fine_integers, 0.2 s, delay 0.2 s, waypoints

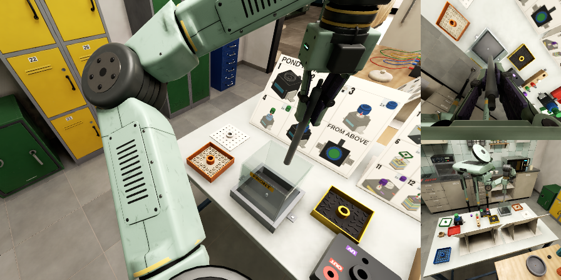R 554 -188 332, 0 0 -100, -4 -100 0, 14. Base. Head 0 44. Camera 239 0 558, 73 0 -69, 0 -100 0
55380,-18820,33250,31381,-580,31,1432,0,0,0,2,7594

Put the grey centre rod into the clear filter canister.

56077,-17392,33011,31452,-552,-33,1026,0,-1,0,0,7594
